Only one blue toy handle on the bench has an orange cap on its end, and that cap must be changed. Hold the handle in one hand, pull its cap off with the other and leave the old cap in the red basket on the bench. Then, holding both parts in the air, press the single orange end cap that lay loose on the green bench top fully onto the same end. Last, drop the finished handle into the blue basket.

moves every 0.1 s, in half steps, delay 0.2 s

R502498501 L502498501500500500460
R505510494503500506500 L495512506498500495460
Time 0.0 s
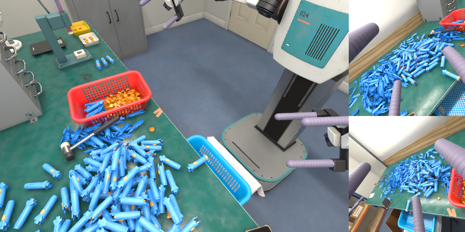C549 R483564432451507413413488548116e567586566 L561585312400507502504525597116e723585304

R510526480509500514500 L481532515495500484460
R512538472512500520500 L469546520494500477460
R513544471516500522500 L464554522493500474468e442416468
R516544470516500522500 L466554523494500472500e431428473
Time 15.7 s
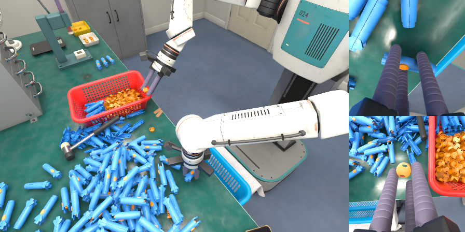C549 R467625394448579467416460536026e520561511 L515665327502600502534498594032e606566319

R441528553514506491500e496512491 L518506518499536502500
R448542548510504494500 L517506515499534502500
R454552541506502497500 L515506515499532502500
R456558540505502498500 L514506512500526500500
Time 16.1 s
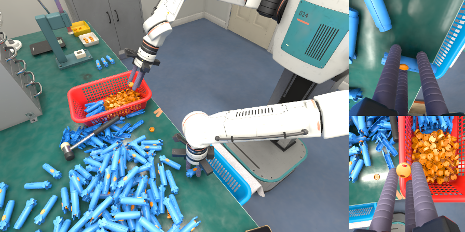C549 R453631406455586478414464535026e520562510 L518667330501600500558499581032e608565317

R459558540506502497500 L512504508500518500500
R462558539506502497500 L506506505500510500500
R463556537504502497500 L504510502500506500500
R468544531503502499500
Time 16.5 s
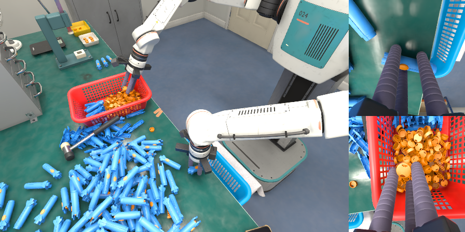C549 R444643414457588482413465535026e519566510 L520668332500600500569500572032e609565317

R479530523503502499524 L503500499501500503520
R492514512
L504498500500500500500
hold
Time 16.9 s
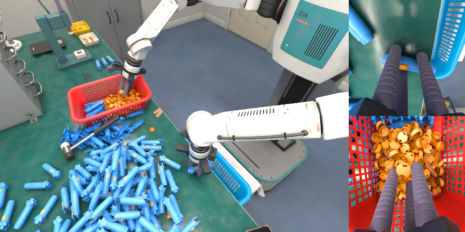C549 R437652420458589484413465535028e518570509 L520670332500600500570500571032e609566316

hold
hold
hold
hold
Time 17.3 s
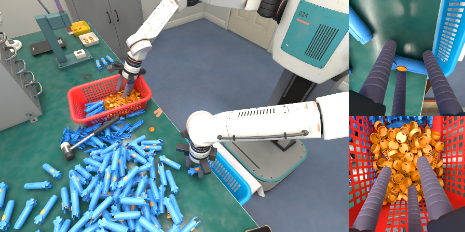C549 R437652420458589484413465535050e518570509 L520670333500600500570500571052e609566316

hold
hold
L503498499
R503496499
hold
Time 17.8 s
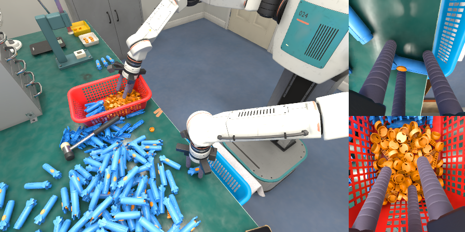C549 R437652420458589484413465535050e518570509 L520670333500600500570500571052e609566316

hold
hold
R509468500499500497500 L503466499
R515436501497504496500 L504438500504500502490
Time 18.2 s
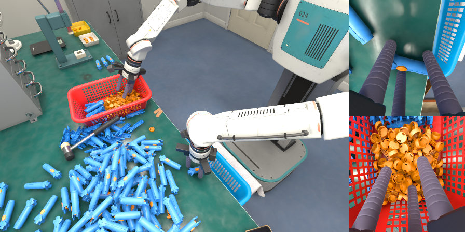C549 R437652420458589484413465535050e518570509 L520670332500600500570500571052e609566316

R525412495496506495500 L508430506513500509500
R539412482497508494500 L511442513524500515500
R552432457496508491500e497480480 L513456514528500519500
R564458434496508491500 L512468515530500520500e556516457
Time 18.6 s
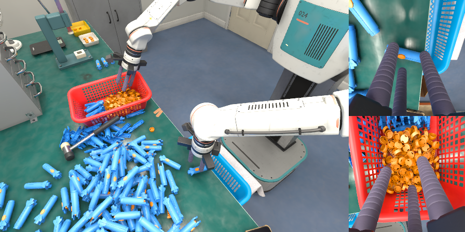C549 R442636418460590483414469540050e520563512 L521657334494599509571498571042e617561311

R566478424496510491500 L510474516530500520500
R568486421494510490500 L510470519532500521500
R570494421494510490500 L514470516533500519500
R572500422496508491510 L512468515533500519500
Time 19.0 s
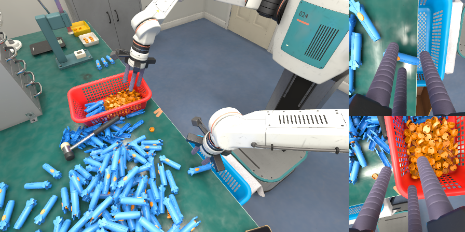C549 R456630403466592482415477547050e518560504 L523650338479593531571493570042e630565301

R566522426495508493500 L512470515532500521500
R558546436493508492500 L514470516530500520500
R545566453495506493500 L512468515530500520500
R532574469497506494500 L511466517532500521500
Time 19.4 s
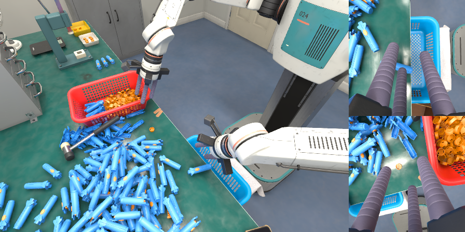C549 R470635386470593481417485553060e516561493 L525644341466579551573488567042e643573295

R521566482496504495500 L513466518532500521500
R513546489496502498500 L514466516530500520500
R506522497 L514466516530500520500
R504504500 L514466516532500521500
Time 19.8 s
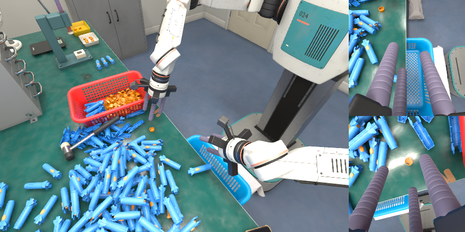C549 R475649381473594480418489557060e515568488 L528637344455559567575484564042e654583292

L513466514532500521500
L513464514532502521500
L515464515532502521500
L515466515533500519500
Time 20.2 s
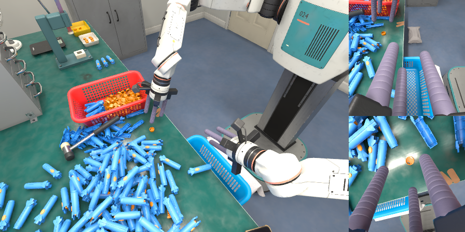C549 R475650381473594479418489556060e515568488 L531629347448534578578481560042e661593292

L513466514531500518500
L512468511527500518500
L511474510521500516500e507544513
L510482507515500510500e504542513
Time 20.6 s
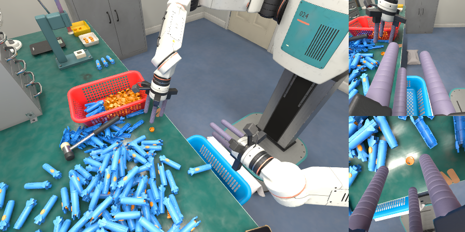C549 R475650381473594479418489556060e515568488 L533622349445509583580480556042e666602294

Re499512497 L504490505509500505500e498524508
hold
L501498503
hold
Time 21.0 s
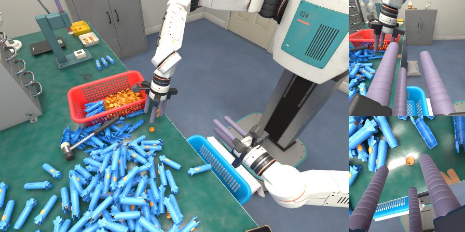C549 R475650381473594479418489557060e515569488 L534620350444500583581479554042e668607295

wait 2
R501500503
R500500504 L501498503
hold
L501498503
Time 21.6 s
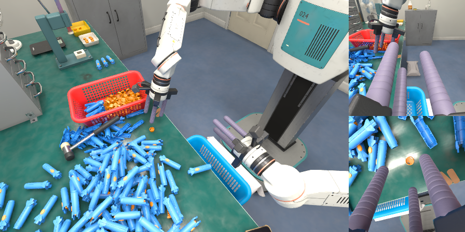C549 R475650381473594479418489557060e515569488 L534620350444500583581479554042e668607295

hold
hold
R498508499504500493480
R496522498510500485500
R496534495517500480500
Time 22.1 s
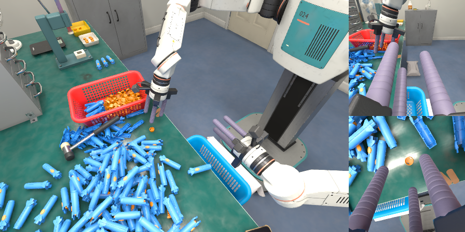C549 R475651381475595480418490556060e515570487 L534620350444500583581479554042e667607295

R494538495519500476500
R496536495518500478500
R496532498516500479500
R498532499513500484500
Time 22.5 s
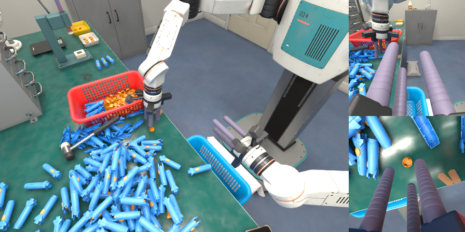C549 R473659380491599494417496555040e515572473 L534620350444500583581479554042e667607295

R500536500507500490500
R500532500
R501526503
R501518503
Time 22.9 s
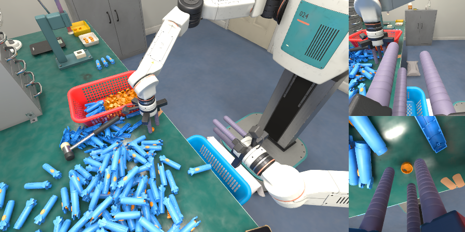C549 R473667379500600500417500555040e516577464 L534620350444500583581479554042e667607295

R501514503
hold
hold
R502500501500500500490
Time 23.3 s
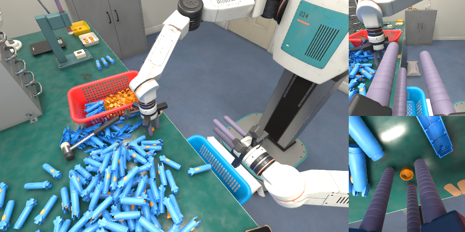C549 R473670379500600500417500555040e517579464 L534620350444500583581479554042e668607295

R502500501500500500460
hold
hold
hold
hold
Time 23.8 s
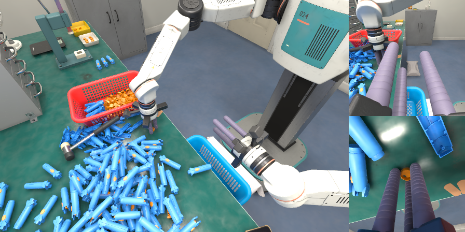C549 R473670379500600500417500555021e517579464 L534620350444500583581479554042e667607295

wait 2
R502470501 L499498506493500510500
R502438501498500499500 L494498511488500519500
R512418499490500493500 L493498517484500526500
R529422497482500486500 L493498519481500528500
R537442494475500483500 L491498518480500530500
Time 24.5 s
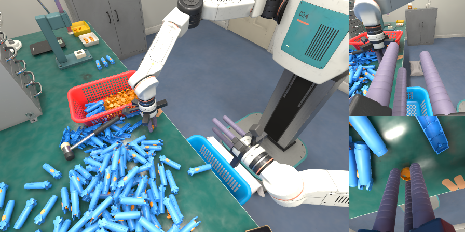C549 R473662379501600498417501555021e516573467 L533620351445500583583490555042e666608296

R540464492470500480500 L491498518480500530500
R540474492468500479500 L489500517480500530500
R542474493468500479500 L491498518481500528500
R543472491469500477500 L492498516481500528500
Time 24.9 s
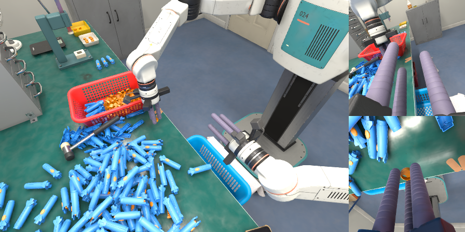C549 R481651377513597479418523553021e515574480 L531620355445500583582518555042e664612297

R543470491469500477500 L492496516480500530500
R542470493468500479500 L492498516480500530500
R542472493468500479500 L492498516480500530500
R542470493468500479500 L492500516480500530500
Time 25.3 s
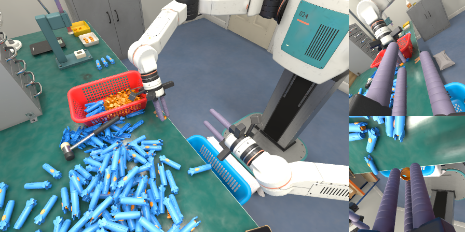C549 R490645375528586458424547545021e515581492 L529620358445500583575544550042e662615299

R540470492468500479500 L492498516481498528500
R540468492468500479500 L492498516482498527500
R542468493466500478500 L494498515483500525500
R541468494466500478500 L496498512487500520500
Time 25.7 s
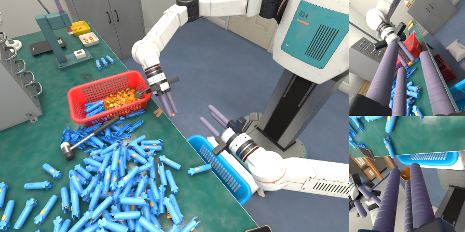C549 R499638373540568439433567531021e517588501 L526620361444500583562566542042e660618301

R539468495468500479500 L498496508490500515500
R541466494468498479500 L500498504
R541466494468498479500 L501498503499500502500
R541466494469500477500
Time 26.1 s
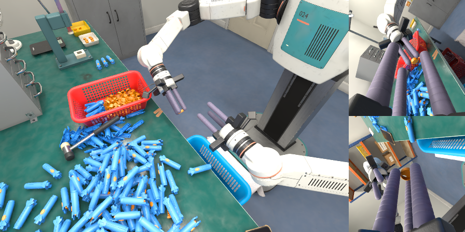C549 R507631372549545425445582513021e520597508 L525620364445500583552578535042e659619302

R539468495469500477500
R538468497470500480500
R535470498473500483500
R528476499478500486500
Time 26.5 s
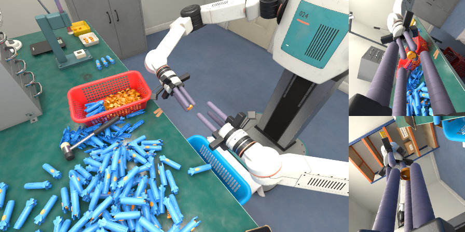C549 R515625371554518418459591493021e524606512 L525620364445500583552578535042e659619302

R521484499483500489500
R512490499
hold
hold
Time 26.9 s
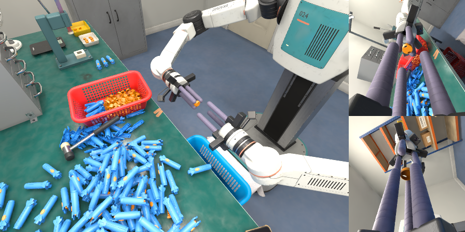C549 R520620370555502417467592480021e526611513 L525620364445500583552578535042e659619302

hold
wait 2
R504500500
hold
hold
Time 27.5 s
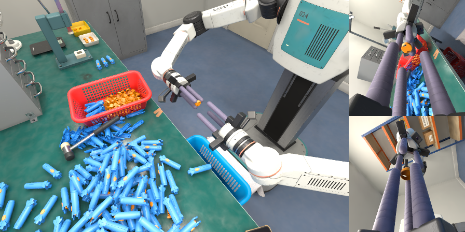C549 R521620370555501417467592479021e526611513 L525620364445500583552578535042e659619302

hold
L493500514497502505497
L483500527495502509497
L480500530496500507500
L484498526498500504500e476502508
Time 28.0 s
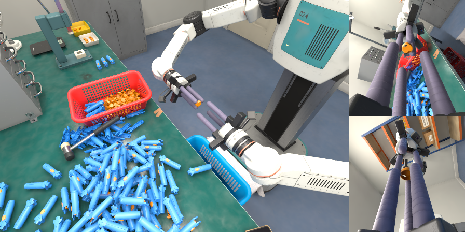C549 R521620370555501417467592479021e526611513 L524620366445500584551579533042e656620303

L488498523e478500507
L490496520e481502506
L495498513e488504505
Le494502503
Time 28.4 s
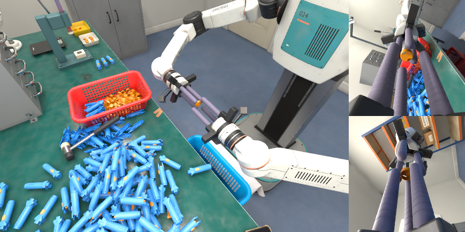C549 R521620370555501417467592479021e526611513 L520620371446499584549581532039e653621304

hold
L502498501500500500461
hold
hold
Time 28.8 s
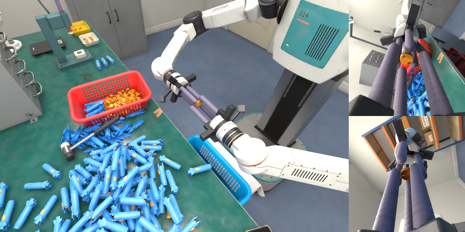C549 R521620370555501417467592479021e527611513 L519620372445499584549581532039e652621304

hold
L503498499
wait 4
L503498499
hold
hold
R502498501498500499521
hold
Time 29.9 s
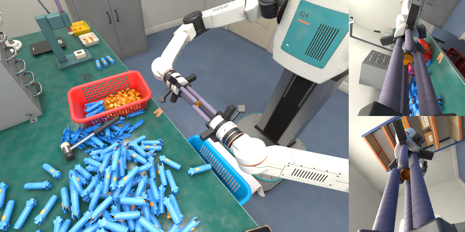C549 R521620370555501417467592479021e527611512 L519620372446500584549581532021e652621304

L503498499
hold
R494498512
R479498536
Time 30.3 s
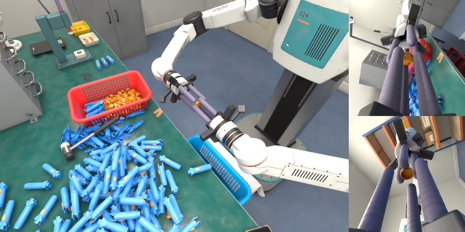C549 R521620370555500417468592478042e527611512 L519620372445500584549581532021e652621304

R473502538505500507518 L511498488
R481510515511500517500 L527498465
R496516487517500524500 L544498437496498503500
R507520465519500528500 L555498420489496503500
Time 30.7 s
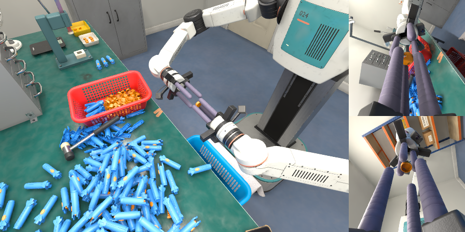C549 R516621376555504416464591481054e526608516 L521620370445500584549581532021e655620303

R511520456521502529500e480480465 L558500419480494503500
R512520455521502529500 L554498427473490504500
R511520456520502531500 L550498434469488504500
R509520457520502531500 L549498435466488505500
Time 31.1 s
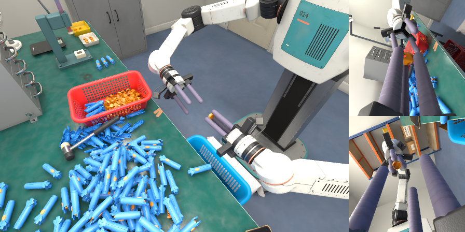C549 R517626368551527419446584494060e522603510 L532621353441507581546585525021e670613298

R509520457520502531500 L549498435464488504500
R509520457520502531500 L550498434464488504500
R508520459521502529500 L548496433466488505500
R508518459521502529500 L548496433467488503500
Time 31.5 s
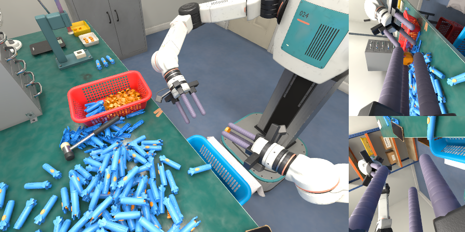C549 R519631358542550424428570506060e518595500 L543621338433525570541591506021e686602294

R508518459520502531500 L548496435467490503500
R507518461520502531500 L546496438469490504500
R507518461520502531500 L537496450473490504500
R507518461520502531500 L528498463480492503500
